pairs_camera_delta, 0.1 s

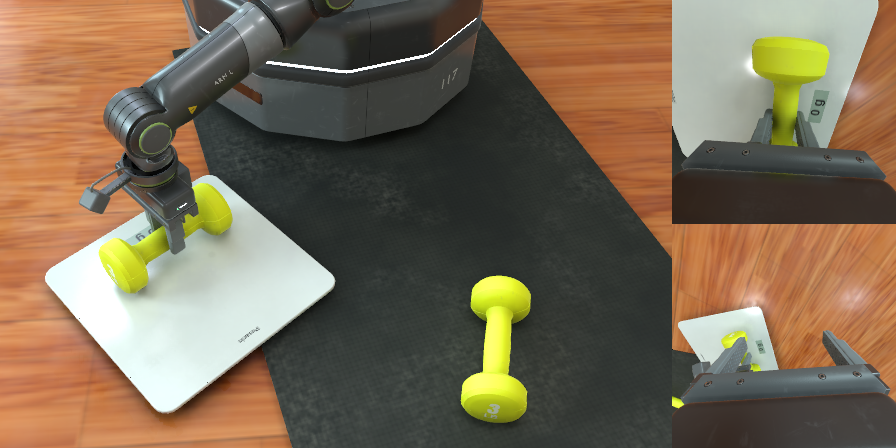R -449 -131 895, -1 65 76, -61 -60 51, 110. L -235 17 1020, -2 66 76, -71 -54 45, 31. Camera 852, 1 -65 -76

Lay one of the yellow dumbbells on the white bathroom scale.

R: position x=+0 y=-1 z=+0 | L: position x=-1 y=+2 z=+1 rotation rx=-0.1 ry=-0.1 rz=+0.0 grip=+13
